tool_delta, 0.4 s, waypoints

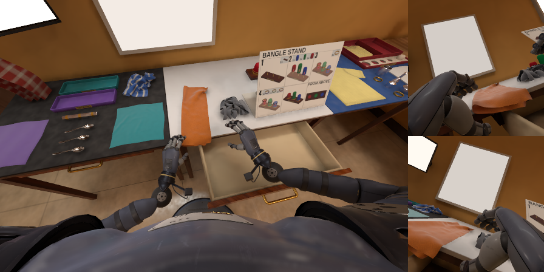R 113 509 324, -57 56 61, -13 -79 60, 78, tips 15 0 124, 21 93 126, 4 93 125, -12 94 122, -28 95 107. L -88 550 288, 33 50 80, 12 82 -56, 72, tips 15 -3 124, 21 -90 126, 4 -90 125, -12 -91 122, -27 -93 108. Base. Head -3 58. Camera 1344, 0 85 53, 100 0 0

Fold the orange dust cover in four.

R513514556495510498500t500500500i500500500m500500501l500501500 L499496506501502500500t500500500i500500500m500500500r500500500l500500500 B500500500
